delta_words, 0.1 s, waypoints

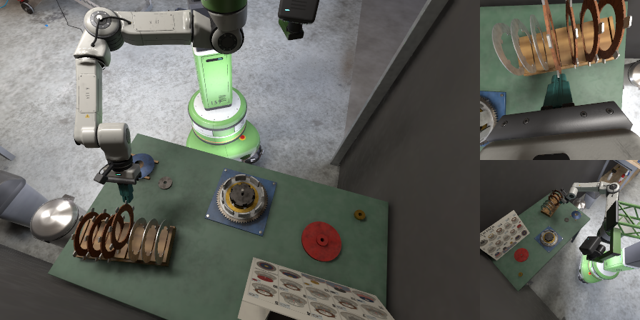R -365 803 331, -5 87 -48, -99 0 10, 2. Base. Camera 970, 1 86 51, 100 -1 0

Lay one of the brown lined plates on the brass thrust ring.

R right 9 up 51 away 59 tipnear 3 ccw 4 tipleft 4 close 2 B500500500
